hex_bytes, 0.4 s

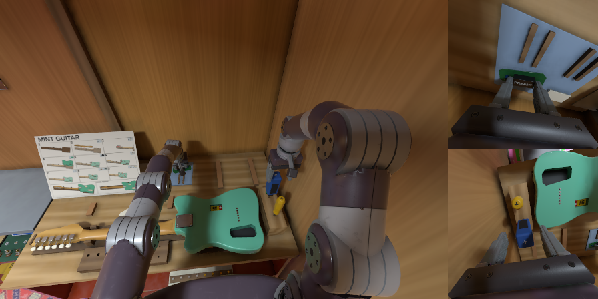R 198 552 428, 0 100 1, -99 0 -10, 66. L -233 773 671, -7 93 35, -98 1 -22, 43. Base. Camera 806, 0 70 72, 100 0 0

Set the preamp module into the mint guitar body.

8008008008008008004BC8947756158CE7FDA1BA24800800800
